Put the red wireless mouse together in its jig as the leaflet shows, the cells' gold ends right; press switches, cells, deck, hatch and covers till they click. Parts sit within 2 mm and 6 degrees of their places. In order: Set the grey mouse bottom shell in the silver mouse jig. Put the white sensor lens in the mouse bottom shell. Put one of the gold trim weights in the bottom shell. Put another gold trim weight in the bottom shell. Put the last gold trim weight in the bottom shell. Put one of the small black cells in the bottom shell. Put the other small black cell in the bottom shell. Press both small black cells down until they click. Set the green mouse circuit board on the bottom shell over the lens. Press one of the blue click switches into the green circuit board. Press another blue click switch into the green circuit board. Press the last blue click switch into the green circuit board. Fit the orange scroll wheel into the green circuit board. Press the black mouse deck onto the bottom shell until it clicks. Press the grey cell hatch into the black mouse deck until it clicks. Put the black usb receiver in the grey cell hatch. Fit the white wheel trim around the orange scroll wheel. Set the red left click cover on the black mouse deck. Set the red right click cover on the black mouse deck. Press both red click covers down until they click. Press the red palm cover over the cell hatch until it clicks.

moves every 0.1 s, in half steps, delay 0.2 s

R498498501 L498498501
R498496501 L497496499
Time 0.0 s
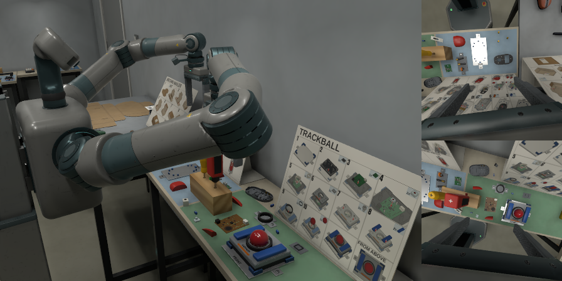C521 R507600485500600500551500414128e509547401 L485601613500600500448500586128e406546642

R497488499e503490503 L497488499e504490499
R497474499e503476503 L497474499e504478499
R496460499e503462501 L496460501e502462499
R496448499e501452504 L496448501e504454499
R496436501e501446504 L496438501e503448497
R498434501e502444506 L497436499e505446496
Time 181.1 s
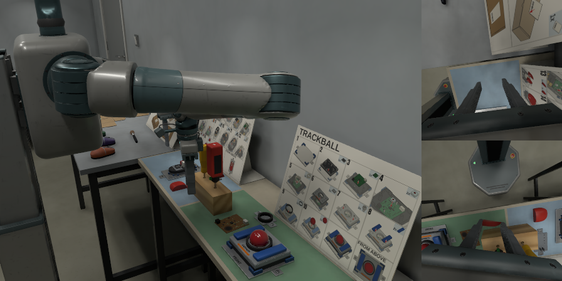C521 R480636510501600500491500600051e535547447 L457645627500600500590500544060e377563652

R470490632502568499500
R477496636502566499500
R484500636502566499500
R493504637502566499500
R500508635502566499500
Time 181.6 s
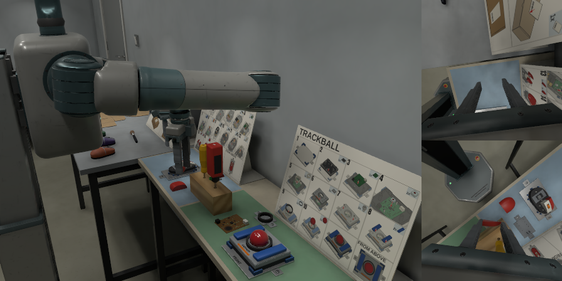C521 R473634539500600499540501592051e529551475 L457645627500600500590500544060e377563652

R510512633502566499500
R517516629502564499500e450520584
R521518622502556499500e450516578
R524524610503546497500
R521534588503534497500
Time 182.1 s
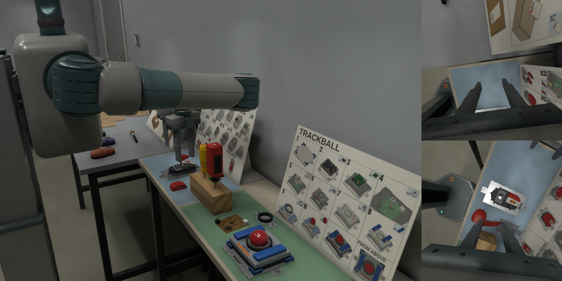C521 R473636568499600499578502562051e519556495 L457645627500600500590500544060e377563652

R516546562503522497500
R511556532
R506560513504504499500
R504550501
R501536497502500499500
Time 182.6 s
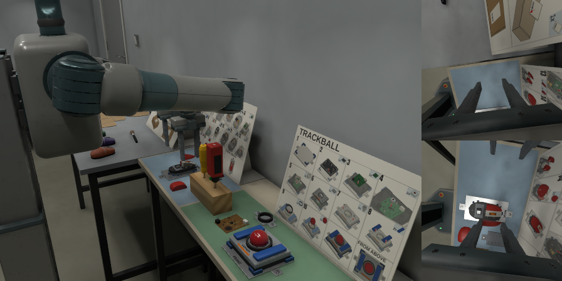C521 R476645584500600499589501545051e510561507 L457645627500600500590500544060e377563652

hold
hold
R499500498
hold
hold
R497498499
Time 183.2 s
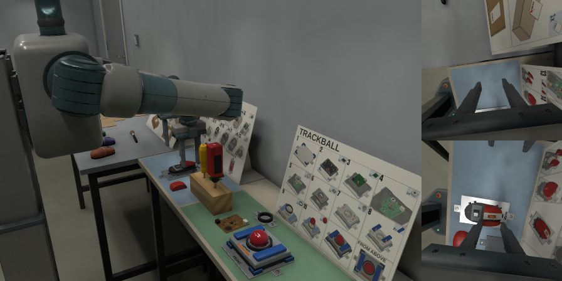C521 R477651584500600500590500545051e508566507 L457645627500600500590500544060e377563652

R496500501
R496504501
R498506501
R499508498
R499508498
R499506496
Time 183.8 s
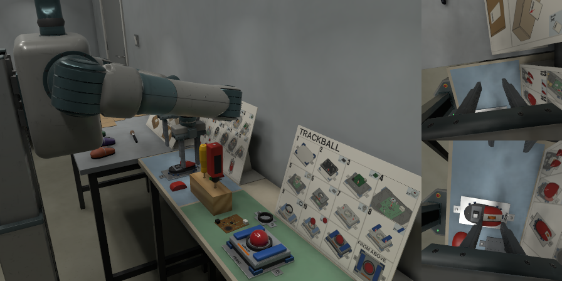C521 R476652584500600500590500545051e508566507 L457645627500600500590500544060e377563652

R499504496
hold
hold
R499498498500500500504
hold
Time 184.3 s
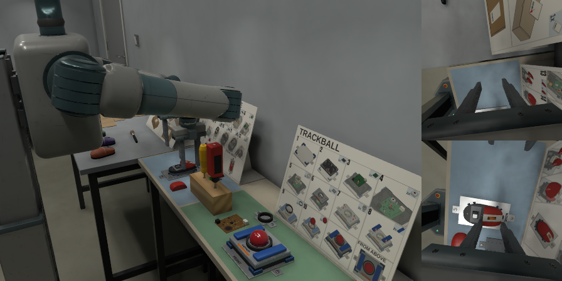C521 R476654584500600500590500545051e507567507 L457645627500600500590500544060e377563652

hold
R499496498
R499486498
R497472497502498499500
R499460496502492499500
R499456498500480500500
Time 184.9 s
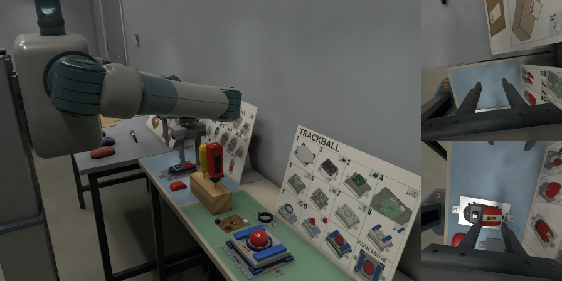C521 R476653584500600500590500545055e507567507 L457645627500600500590500544060e377563652

R499468503500454500500e501470510
R496482508500426500479
R495494510500400500500
R493500511500384500500
R493502511500378500500
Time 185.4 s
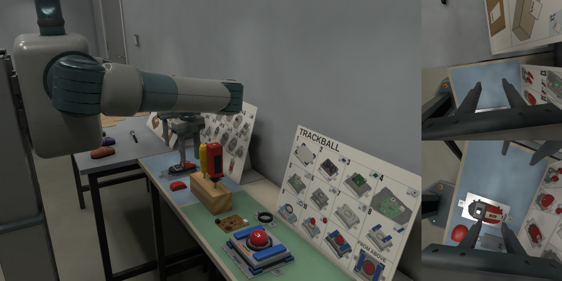C521 R476646585500600500572500569034e508561508 L457645627500600500590500544060e377563652

R495504510500378500500e489488516
R497502509502390499500
R496502508502404499500
R496502506500422500500
R495500504500438500500
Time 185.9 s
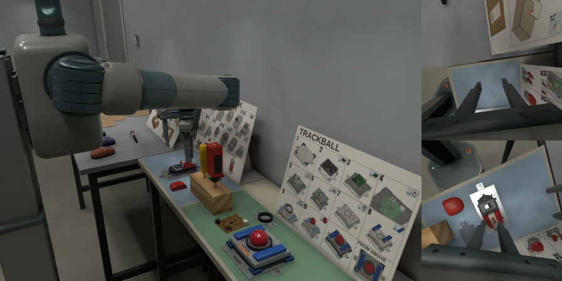C521 R475647588500600500494500600034e506559511 L457645627500600500590500544060e377564652

R497500503500456500500
R497502503502472499500
R498508501502484499500
R497512499
R499516498500498500500
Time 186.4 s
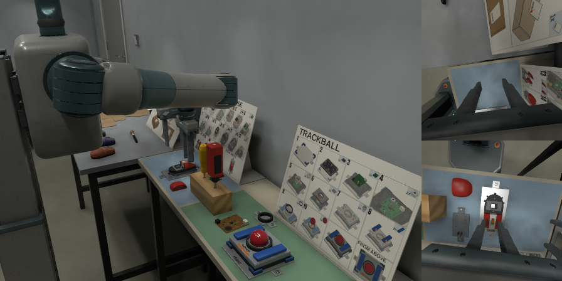C521 R475648589500600500458500591034e505559512 L457645627500600500590500544060e377564652

R499516498
R499514498
R499518498
R499522498
R499526498
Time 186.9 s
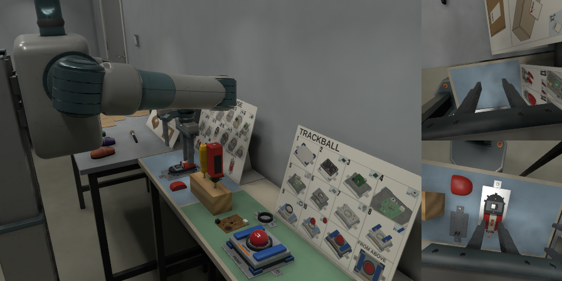C521 R474650589500600500455500589034e505561513 L457645627500600500590500544060e377564652

R499532498
R499536498
hold
hold
R499524498
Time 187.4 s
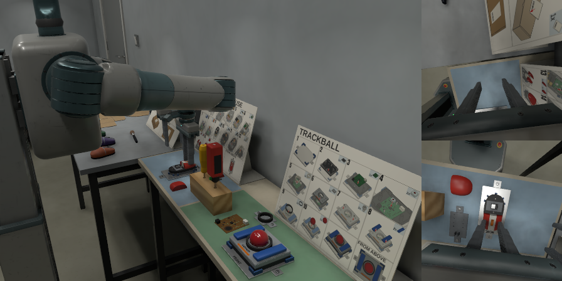C521 R474651589499600500455500589034e504561513 L457645627500600500590500544060e377564652

R499512496e497500503
R499486496501504497500e504482501 L500498500
R498460494501508497500
R494444481501524497500
R489444461499542498540
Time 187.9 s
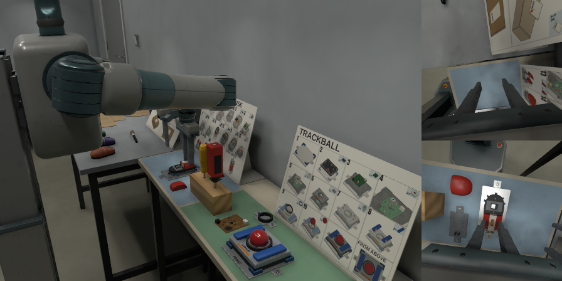C521 R474650590499600500456500590034e505561513 L457646628500600500590500544060e377564652

R484466438500566500500
R483484423500582500500
R481498416500592500500
R478504415498596501500e532514451
R478508415498598501500e529518453
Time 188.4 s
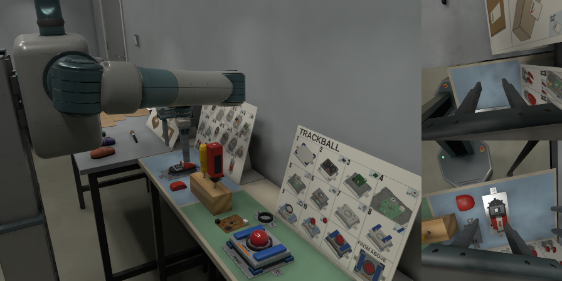C521 R472642580500600501495499600074e511556507 L457645627500600500590500544060e377563652

R478508415498598501500e525524454
R479510416498594501500e524528452
R479514423498590501500
R482520432498578501500
R486524444500566500500
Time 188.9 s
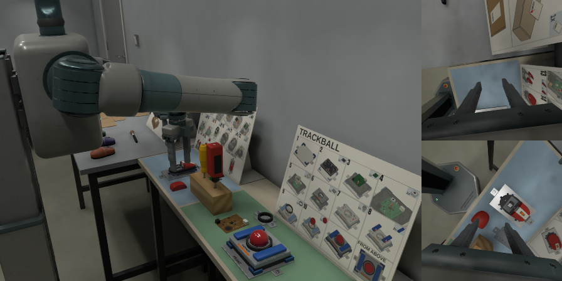C521 R467644560500600500566499575074e519561494 L457645627500600500590500544060e377564652

R489532461500550500500
R494536477500536500500
R496534489498522501500
R498524494
R499512496500504500500
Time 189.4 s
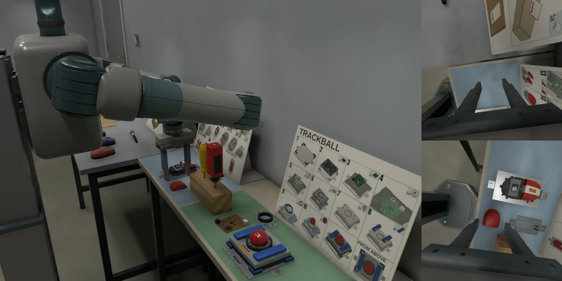C521 R466651553500600500589500546074e519569489 L457645627500600500590500544060e377564652

hold
R499500498
hold
hold
R499506498
R499512498
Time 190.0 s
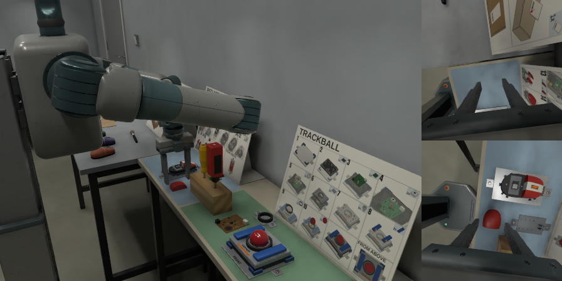C521 R466653553500600500590500544074e519570489 L457645627500600500590500544060e377564652

R501518497
R499520498
R499522496
R499524496
R499522498
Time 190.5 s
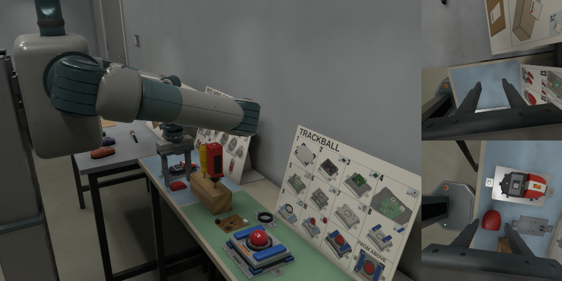C521 R466657553500600500590500544074e518573488 L457645627500600500590500544060e377564652

R499516498
R499508498
R499502498500502500477
R499500498
R499500498
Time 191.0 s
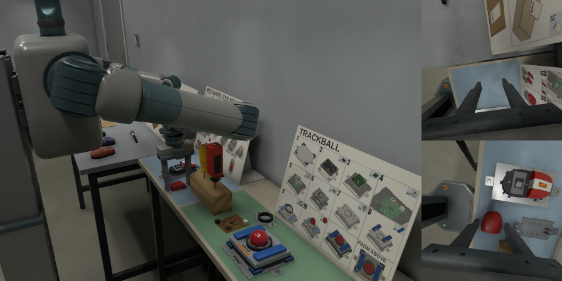C521 R466660553500600500590500544060e518575488 L457645627500600500590500544060e377564652

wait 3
R499496498
R499488498
R499474498501496502500
R498454501500486500500
R499436504500472500500
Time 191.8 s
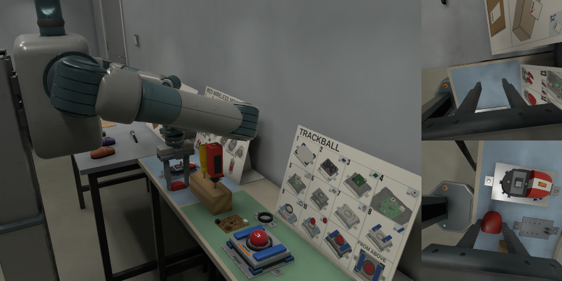C521 R466659553500600500590500543059e518574488 L457645627500600500590500544060e377564652

R497422516500448500500e509430527
R496416527500428500500
R495416537500412500500
R496422546500406500500
R496432558500404500500
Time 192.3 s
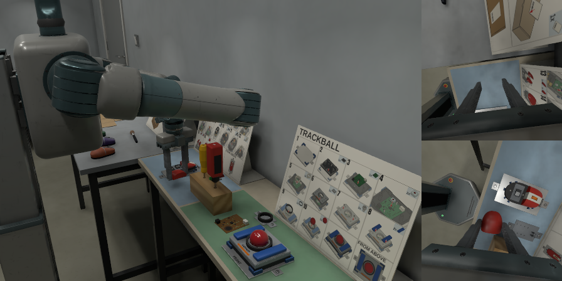C521 R466647555500600500576500565059e519564491 L457645627500600500590500544060e377563652

R494448571500406500500
R493472580500406500500
R493494587502406499500
R493516582503410501500
R495530573503418501500
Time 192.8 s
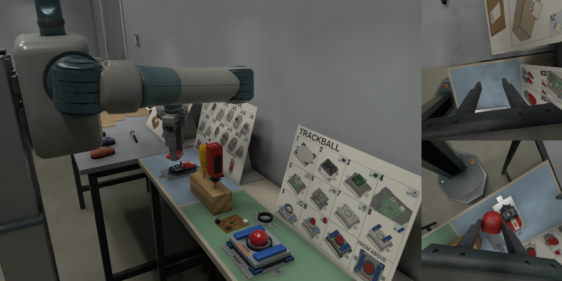C521 R465634568500600499516501599059e515551502 L457645627500600500590500544060e377563652

R496546552502434499500
R498558532504452499500e470530529
R499564515504472499500
R501560504
R498546501
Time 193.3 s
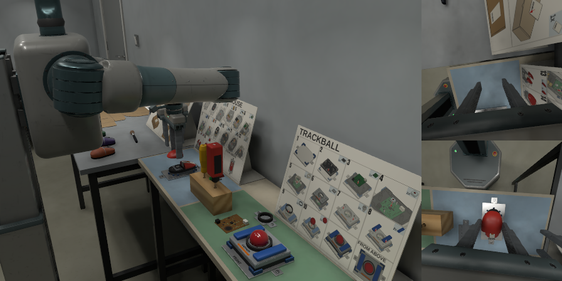C521 R463641583500600499461501592059e506555512 L457645627500600500590500544060e377563652

R499530498
hold
hold
hold
hold
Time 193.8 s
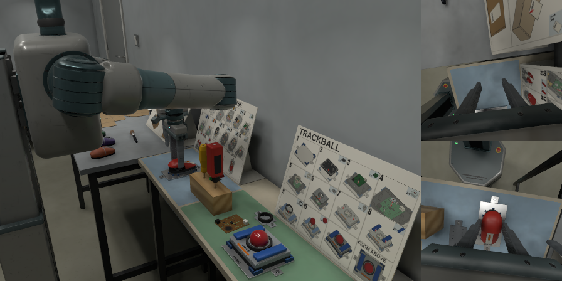C521 R463650584500600500456500590059e505560513 L457645627500600500590500544060e377563652

hold
R501500497500498500500
R502502499
R502506499
R502510499
R499510498
R499510498
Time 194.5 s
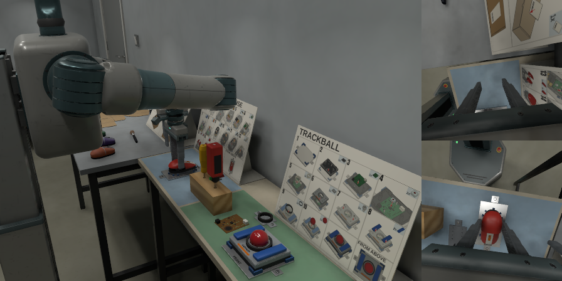C521 R464651584500600500455500589059e505560513 L457645627500600500590500544060e377563652

hold
R501504496500502500500
R501504496
R501506496
hold
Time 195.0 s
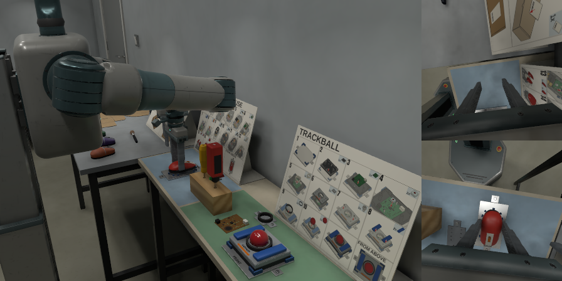C521 R464653584500600500455500590059e504562513 L457645627500600500590500544060e377563652

R499506498
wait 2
R499508498
R499514498
R499518498
R499520498
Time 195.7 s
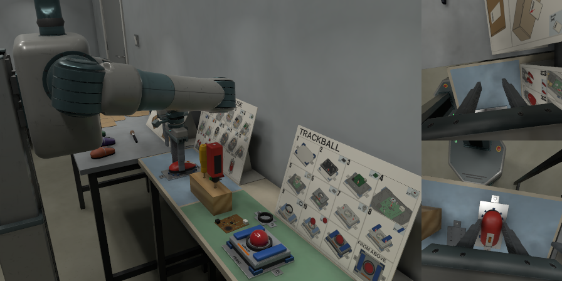C521 R464654584500600500456500590059e504562513 L457645627500600500590500544060e377563652

R499520498
hold
hold
hold
R499510498
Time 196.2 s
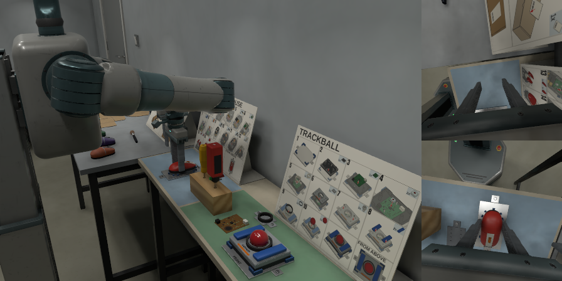C521 R464654584500600500456500590059e503563513 L457645627500600500590500544060e377563652

R499502496
hold
R499500496500500500510
R499500498500500500509
hold
R499496498
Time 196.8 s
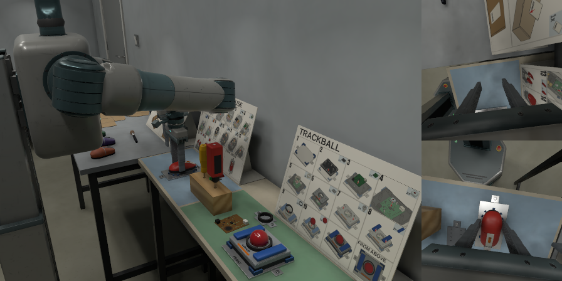C521 R464654584500600500456500590069e504562513 L457646627500600500590500544060e377564652

R499494496
R499486496
R499476496
R499456496
R497438491
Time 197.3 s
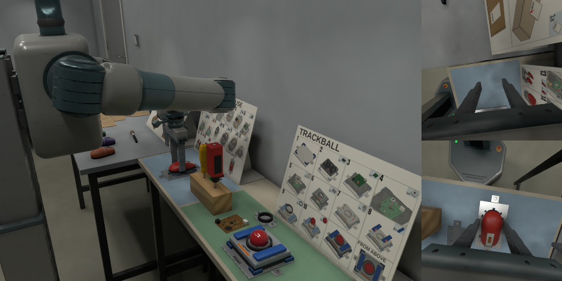C521 R464653584500600500456500590068e504562513 L457645627500600500590500544060e377563652

R493422471e523450488
R488416451500500500522e532446477
R488422437e536448469
R485430435e534456468
R488442443e525462475
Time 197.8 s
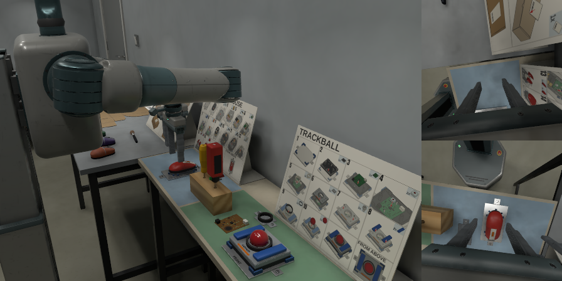C521 R463639579500600500456500590091e508554511 L457645627500600500590500544060e377563652

R489454455
R492466469
R493478479
R496488487
hold
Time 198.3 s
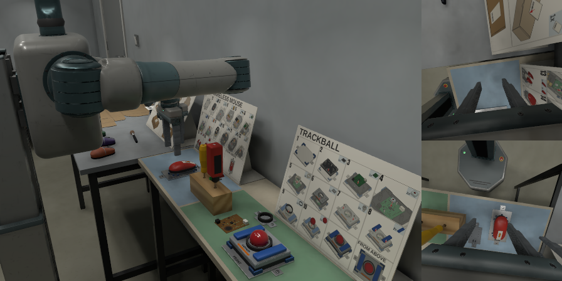C521 R461629570500600500456500590090e514546505 L457645627500600500590500544060e377563652

hold
hold
hold
hold
hold
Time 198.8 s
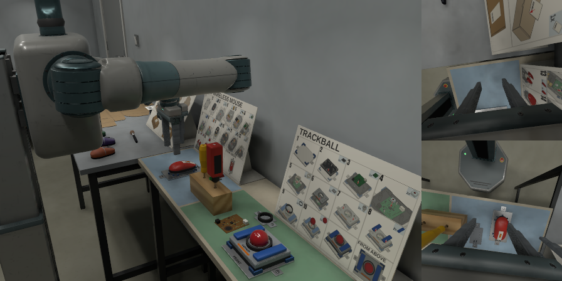C521 R461628569500600500456500590090e514545505 L457645627500600500590500544060e377563652

hold
hold
hold
hold
hold
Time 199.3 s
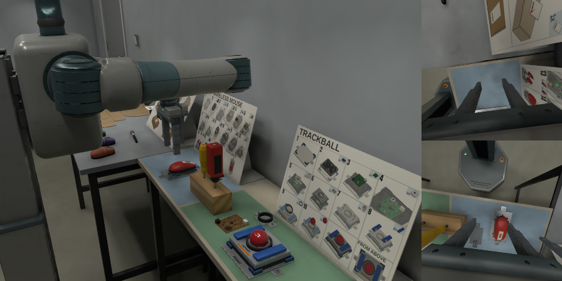C521 R461628569500600500456500590090e514545505 L457645627500600500590500544060e377563652

done
